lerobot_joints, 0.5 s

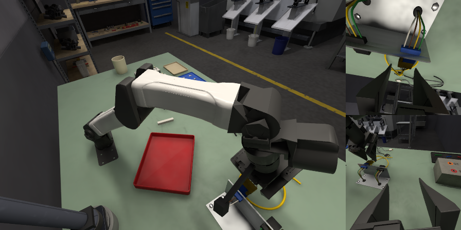R joints -70 -35 161 50 22 84, 259 -338 127, 88 29 -37, 37 -92 15, 75. L joints 53 55 35 74 110 53, 394 -105 72, 43 0 -90, -4 100 -2, 56. Camera 161 -204 491, 28 69 -67, 89 -44 -9
{"right_j1.pos": -70.1, "right_j2.pos": -34.6, "right_j3.pos": 161.3, "right_j4.pos": 49.7, "right_j5.pos": 21.8, "right_j6.pos": 84.3, "right_grip.pos": 100, "left_j1.pos": 53.4, "left_j2.pos": 55.3, "left_j3.pos": 34.6, "left_j4.pos": 74.1, "left_j5.pos": 110.4, "left_j6.pos": 53.3, "left_grip.pos": 75}

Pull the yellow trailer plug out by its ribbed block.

{"right_j1.pos": -70.1, "right_j2.pos": -34.6, "right_j3.pos": 161.3, "right_j4.pos": 49.7, "right_j5.pos": 21.8, "right_j6.pos": 84.3, "right_grip.pos": 100, "left_j1.pos": 53.3, "left_j2.pos": 55.3, "left_j3.pos": 38.1, "left_j4.pos": 71.6, "left_j5.pos": 110.4, "left_j6.pos": 53.2, "left_grip.pos": 75}
